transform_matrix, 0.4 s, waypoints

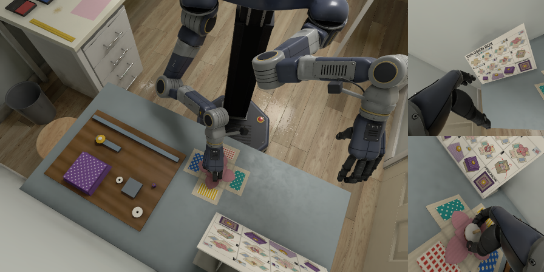R 514 -79 25, 0 1 -100, 100 10 0, 43, tips 15 17 124, 23 76 125, 6 75 125, -10 42 56, -22 42 51. L 556 234 381, 0 0 -100, -100 0 0, 96, tips 15 12 123, 21 -106 124, 4 -106 125, -13 -107 122, -28 -104 102. Base. Camera 854 -92 1020, -43 -5 -90, -14 99 1
right matrix: -0.098 0.995 -0.001 0.514 0.995 0.098 0.005 -0.079 0.005 -0.001 -1.000 0.025; gripper: 0.043; thumb: 0.015 0.017 0.124; index: 0.023 0.076 0.125; middle: 0.006 0.075 0.125; ring: -0.010 0.042 0.056; little: -0.022 0.042 0.051
left matrix: 0.000 -1.000 -0.002 0.556 -1.000 0.000 0.001 0.234 -0.001 0.002 -1.000 0.381; gripper: 0.096; thumb: 0.015 0.012 0.123; index: 0.021 -0.106 0.124; middle: 0.004 -0.106 0.125; ring: -0.013 -0.107 0.122; little: -0.028 -0.104 0.102
base: 0.000 0.000 0.000

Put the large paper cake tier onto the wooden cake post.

right matrix: -0.097 0.995 -0.001 0.514 0.995 0.097 0.006 -0.079 0.006 0.000 -1.000 0.023; gripper: 0.029; thumb: 0.015 0.020 0.124; index: 0.023 0.074 0.125; middle: 0.006 0.073 0.125; ring: -0.011 0.042 0.056; little: -0.021 0.041 0.052
left matrix: 0.000 -1.000 -0.002 0.556 -1.000 0.000 0.000 0.234 0.000 0.002 -1.000 0.381
